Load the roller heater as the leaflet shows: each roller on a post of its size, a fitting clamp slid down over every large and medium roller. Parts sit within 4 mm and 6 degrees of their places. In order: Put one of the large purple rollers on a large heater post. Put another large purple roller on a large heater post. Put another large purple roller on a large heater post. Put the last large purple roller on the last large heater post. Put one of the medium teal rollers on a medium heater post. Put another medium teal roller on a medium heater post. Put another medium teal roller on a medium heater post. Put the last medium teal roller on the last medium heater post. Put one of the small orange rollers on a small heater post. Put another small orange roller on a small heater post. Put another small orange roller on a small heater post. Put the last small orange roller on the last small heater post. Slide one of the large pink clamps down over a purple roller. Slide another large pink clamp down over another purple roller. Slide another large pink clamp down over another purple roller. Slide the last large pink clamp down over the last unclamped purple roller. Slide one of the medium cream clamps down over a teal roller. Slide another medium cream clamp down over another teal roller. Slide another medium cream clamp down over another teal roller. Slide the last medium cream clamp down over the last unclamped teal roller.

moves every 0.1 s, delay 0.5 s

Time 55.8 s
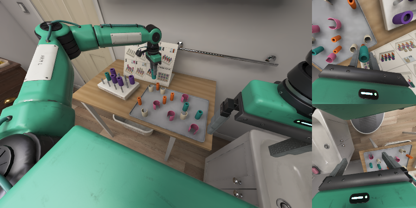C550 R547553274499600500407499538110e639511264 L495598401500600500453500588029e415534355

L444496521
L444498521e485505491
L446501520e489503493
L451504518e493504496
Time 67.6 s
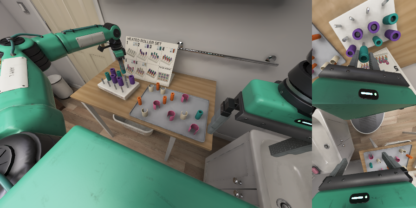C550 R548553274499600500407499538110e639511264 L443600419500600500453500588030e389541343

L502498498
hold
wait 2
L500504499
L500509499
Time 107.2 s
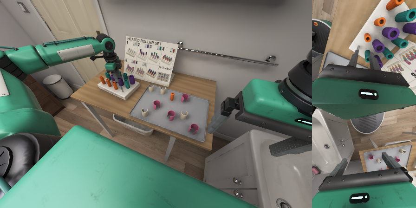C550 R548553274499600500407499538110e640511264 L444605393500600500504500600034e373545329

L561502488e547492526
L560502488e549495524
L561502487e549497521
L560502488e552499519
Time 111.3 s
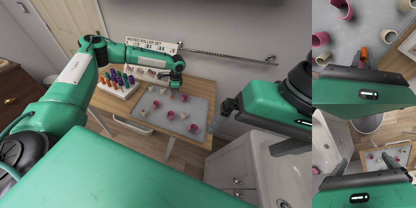C550 R547553274499600500407499538110e639511264 L529622377500600500504500600023e440545362

L439488506
L438494506e447501484
L437497506e449502481
L438496506e450504478
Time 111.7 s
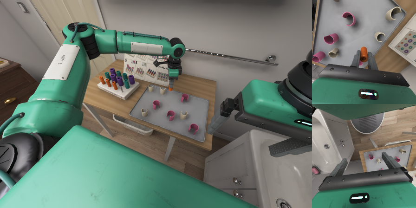C550 R547553274499600500407499538110e639511264 L523603378500600500504500600023e435535360

L438496506
L438496507
L438497506
L439497506e461509471
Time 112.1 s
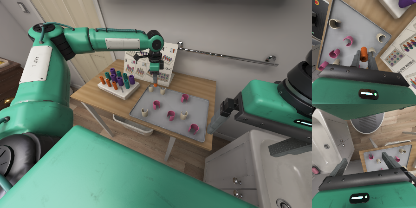C550 R547553274499600500407499538110e639511264 L498598381501600500504500600023e412534354

L441500506e465509471
L446503505e471510474
L461508503
L478510501
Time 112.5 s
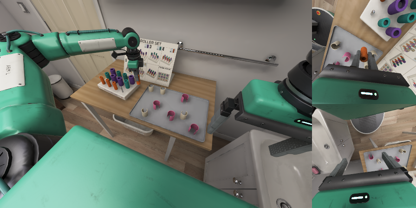C550 R548553274499600500407499538110e639511264 L468597384501600500504500600023e386539340

L491507500
hold
hold
hold
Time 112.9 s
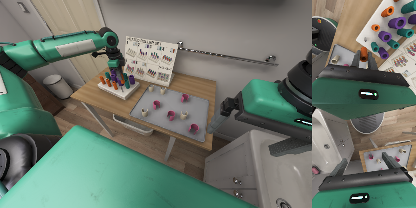C550 R548553274499600500407499538110e639511264 L447598387501600500504500600023e375542330

hold
hold
L502498499
hold
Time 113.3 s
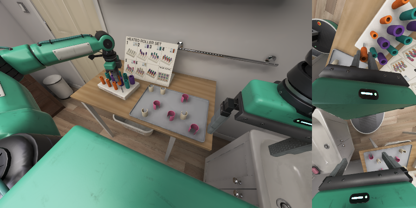C550 R548553274499600500407499538110e639511264 L443601387500600499504501600023e372544327

hold
L501499498
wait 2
L500505500
L500511500
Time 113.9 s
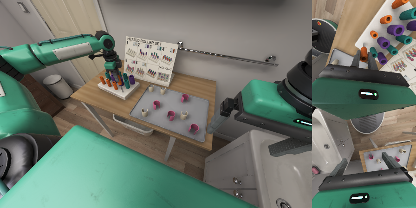C550 R548553274499600500407499538110e639511264 L443600387500600500504500600023e372544328

L500513500
L500512499501500500500
L501511499
L501512498
L501518499
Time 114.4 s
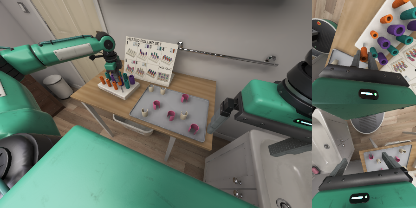C550 R548553274499600500407499538110e639511264 L443602387500600499504501600023e372544328

L500523499
L500524499
L500519499
L501510499
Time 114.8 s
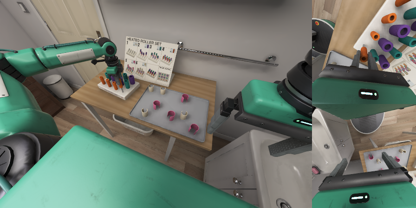C550 R548553274499600500407499538110e639511264 L443608387500600500504500600023e372546328

hold
hold
hold
L501499499
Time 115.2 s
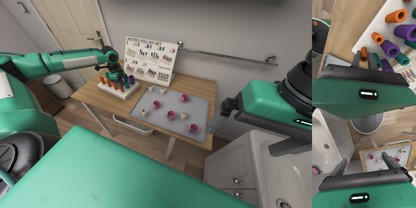C550 R548553274499600500407499538110e639511264 L443618387500600500504500600023e372548328

hold
hold
hold
hold
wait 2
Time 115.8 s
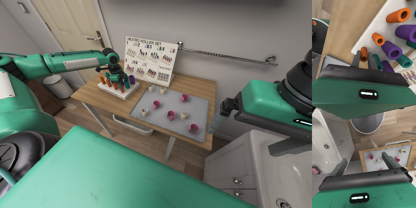C550 R548553274499600500407499538110e639511264 L443619387500600500504500600023e373548329

hold
L500499499500500500531
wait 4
L501488498
L501472498
L512465492500499500500
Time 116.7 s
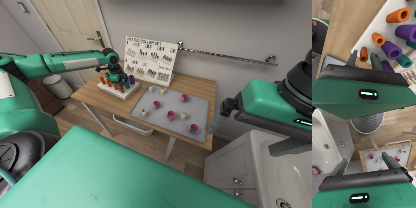C550 R548553274499600500407499538110e639511264 L443619387500600500504500600053e373548329

L529468482500498500500
L544479473500496500500
L553492468500493500500e522489521
L557500465500491500500e530488526
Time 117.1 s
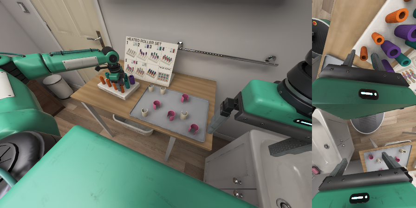C550 R548553274499600500407499538110e639511264 L443614387500600500504500600054e372548328

L558502465500491500500
L557503465500491500500
L557503465499490500500
L558503465499490499500e548492528
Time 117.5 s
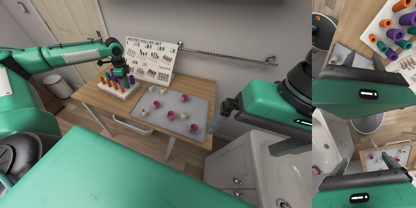C550 R548553274499600500407499538110e639511264 L460605378500600500497500600054e378544334

L558503465500490499500e552490526
L557503465500490500500e557494525
L557504465500490500500e562496522
L554513467500490499500e559503518
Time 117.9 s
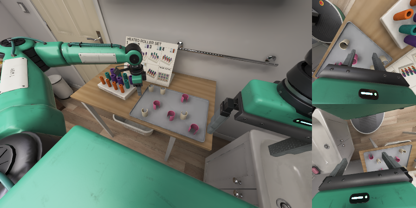C550 R548553274499600500407499538110e639511264 L484607363499600500483500599054e394541346

L549522470500491499500e556510514
L535526479500493499500e543513509
L518526488500495499500e523512505
L505518496e510512502
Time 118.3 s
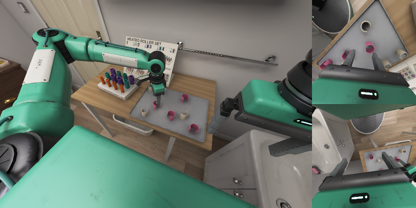C550 R547553274499600500407499538110e639511264 L506608351499600500470500595054e412538355

L500507499e501506501
hold
hold
hold
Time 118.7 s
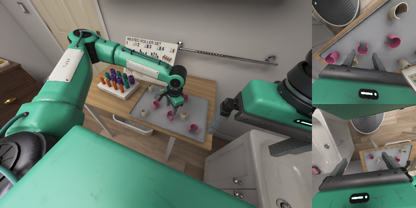C550 R547553274499600500407499538110e638511264 L524617340499600500459499591054e435540361

hold
hold
L498500500
hold
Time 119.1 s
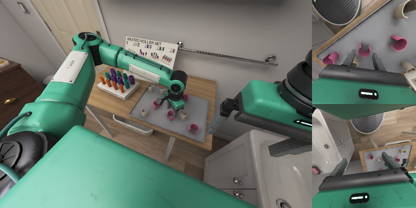C550 R547553274499600500407499538110e639511264 L525621339500600500458500591054e438543361

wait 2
L500509499
L500518499
L500521499
L500517500
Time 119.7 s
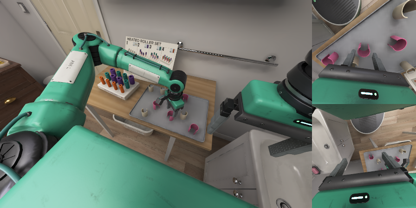C550 R547553274499600500407499538110e639511264 L524621340500600500458500591054e437543361

L500510499
hold
L499499499
hold
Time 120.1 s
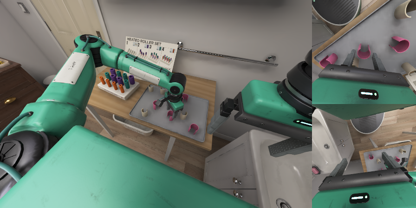C550 R547553274499600500407499538110e639511264 L524625340500600500458500591054e438545362

L499499499500500500485
hold
hold
hold
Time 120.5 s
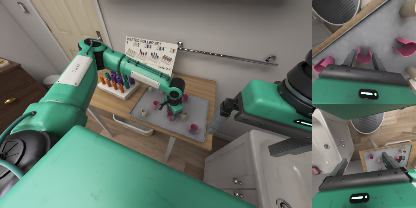C550 R547553274499600500407499538110e639511264 L524630339500600500458500591054e438548362

L500498499500500500495
L500490499
L500479500
L499468499e497481498
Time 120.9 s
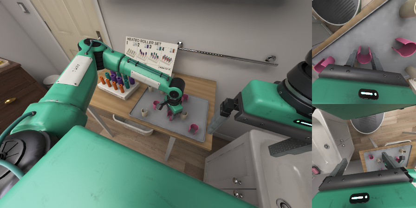C550 R547553274499600500407499538110e639511264 L524630339500600500458500591043e438548362

L498461500
L492454505500499500500
L484452513500498500500
L470463525500497500500
L459478534500495500500e454492488
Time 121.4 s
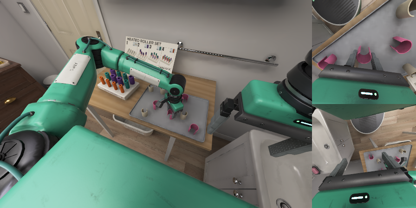C550 R547553274499600500407499538110e639511264 L524624340500600500458500591043e438546362

L453489540500493500500
L452495541500492501500
L452498541500492501500
L452498541500492501500e463505484
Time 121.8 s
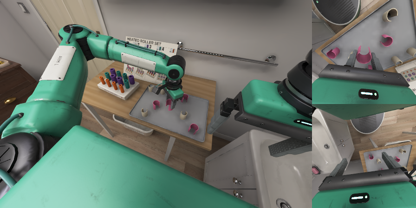C550 R547553274499600500407499538110e639511264 L517604346500600500456500590043e426535359

L453497541500491500500e466503483
L453497541501491500500
L453497541501491500500
L453497541501491501500
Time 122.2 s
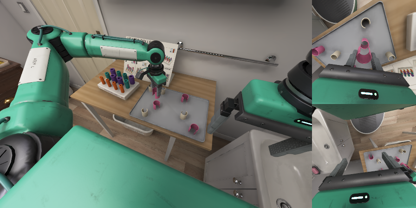C550 R548553274499600500407499538110e639511264 L497601363500600500446500584043e406537352

L453497541500491501500e485503490
L453497541500492500500e486502490
L453497541501492500500e490503493
L453497540501491501500e494504496
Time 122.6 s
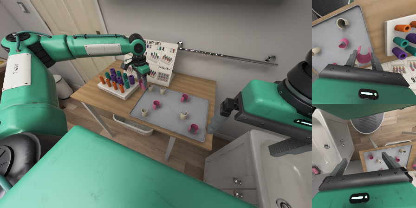C550 R548553274499600500407499538110e639511264 L477600381501600500435501576043e392539344

L454497540501491501500e499503500
L454497541501491500500e502502502
L454497541501492500500e506500505
L454498541501492500500e510500508
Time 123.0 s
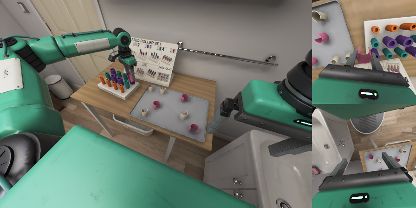C550 R548553274499600500407499538110e639511264 L459600397501600499427501569043e386541340

L457500539501493501500e515500512
L460504536501494501500
L471508526501496501500
L484510515501498501500
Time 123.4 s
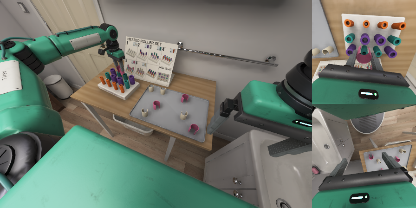C550 R548553274499600500407499538110e639511264 L438599415501600499419501558043e384542339

L495506506
L500501501
hold
hold
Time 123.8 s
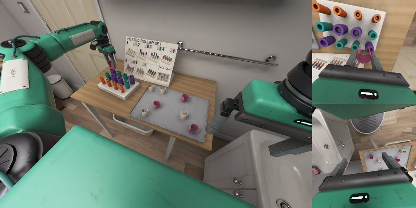C550 R548553274499600500407499538110e639511264 L419601431501600499413501550043e389542342

hold
hold
L502498498
hold
